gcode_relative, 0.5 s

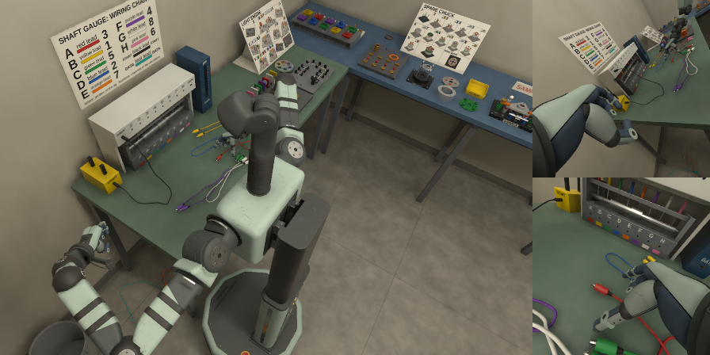R 440 -353 895, -4 51 -86, 100 6 -1, 60, tips 13 -11 103, 12 88 104, 6 36 62, -8 34 55. L 392 301 1100, 4 -41 -91, -67 67 -33, 14, tips 14 -21 90, 14 -58 92, 5 -37 62, -8 -34 56. Base. Camera -226 521 2106, 28 -55 -79, -84 -53 8

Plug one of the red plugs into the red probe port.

T1 G91 G1 X0.0 Y0.0 Z0.0 A0.0 B0.0 C0.0 S33.9
T1 M100 (thumb) 0.1 16.6 -10.1
T1 M100 (index) 1.2 -23.1 -13.2
T2 G91 G1 X0.0 Y0.0 Z0.0 A0.0 B0.0 C0.0 S13.3
